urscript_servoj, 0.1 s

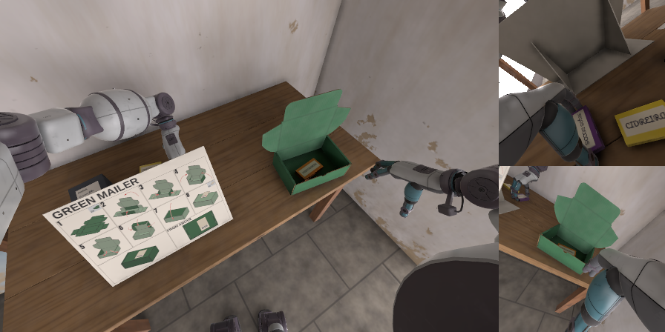R joints -32 44 37 131 60 -63 -8, 361 -484 156, 0 0 -100, 97 25 0, 119, tips 21 -14 152, 30 130 153, 6 130 154. L joints 82 28 -104 58 117 -87 -134, 663 206 20, 0 0 -100, 93 36 0, 98, tips 21 3 154, 30 -115 155, 6 -115 154. Torso joints 555. Base. Camera 118 -10 744, 57 -8 -82, -14 -99 0
servoj([-0.5649, 0.7659, 0.6379, 2.2778, 1.0518, -1.0944, -0.1403]) # right
rq_move(0) # right
set_thumb([0.021, -0.014, 0.152]) # right
set_index([0.030, 0.130, 0.153]) # right
set_middle([0.006, 0.130, 0.154]) # right
servoj([1.4347, 0.4959, -1.8150, 1.0197, 2.0393, -1.5261, -2.3473]) # left
rq_move(45) # left
set_thumb([0.021, 0.003, 0.154]) # left
set_index([0.030, -0.115, 0.155]) # left
set_middle([0.006, -0.115, 0.154]) # left
set_torso([0.555])
set_base([0.000, 0.000, 0.0000])

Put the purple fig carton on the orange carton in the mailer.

set_index([0.030, 0.129, 0.154]) # right
set_middle([0.006, 0.131, 0.154]) # right
rq_move(82) # left
set_thumb([0.021, -0.007, 0.155]) # left
set_index([0.030, -0.109, 0.156]) # left
set_middle([0.006, -0.111, 0.154]) # left
set_base([0.000, 0.000, 0.0001])
